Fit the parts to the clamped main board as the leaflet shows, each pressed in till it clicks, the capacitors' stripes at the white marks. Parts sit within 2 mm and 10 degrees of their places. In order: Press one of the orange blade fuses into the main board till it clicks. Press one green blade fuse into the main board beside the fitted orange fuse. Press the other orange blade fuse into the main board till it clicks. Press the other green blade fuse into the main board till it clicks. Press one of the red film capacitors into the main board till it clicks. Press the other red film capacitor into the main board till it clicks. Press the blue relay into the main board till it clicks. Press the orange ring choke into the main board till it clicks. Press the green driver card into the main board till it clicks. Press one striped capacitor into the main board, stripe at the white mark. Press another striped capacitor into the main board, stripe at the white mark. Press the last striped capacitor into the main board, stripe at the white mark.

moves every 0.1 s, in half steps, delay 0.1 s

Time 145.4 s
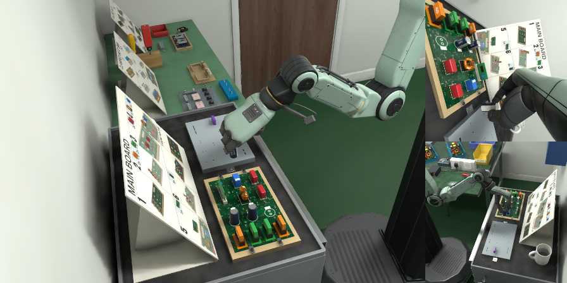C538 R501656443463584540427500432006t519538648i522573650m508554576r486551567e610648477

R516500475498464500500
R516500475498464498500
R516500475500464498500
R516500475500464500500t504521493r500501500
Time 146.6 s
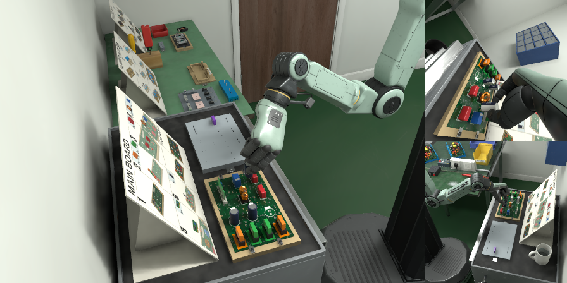C538 R511657425446584501499500400006t520538648i522573650m508554576r486552567e609648480

R512504475500464498500
R512504475500464500500
R512504475500464500500
R512506475500462498500
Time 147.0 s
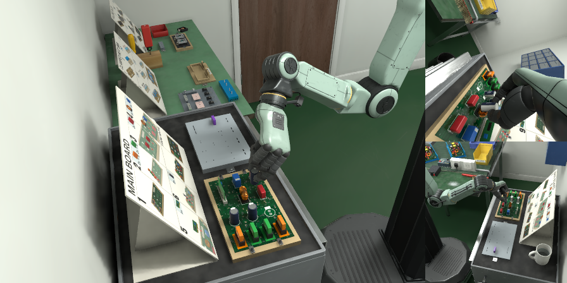C538 R514658418449584484531500405006t520538648i522573650m508554576r486552567e602646478

R512506473500462498500
R512508475500464498500
R512508475500464500500
R512508475498464500500
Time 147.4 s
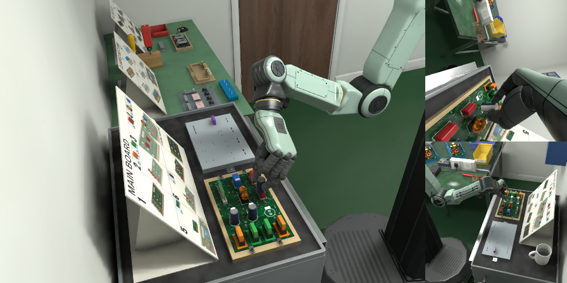C538 R517659412456585470556500417006t520538648i522573650m508554576r486552567e595643476

R512512475500464498500
R510518475500464498500
R510522475500468500500
R508522483500480500500
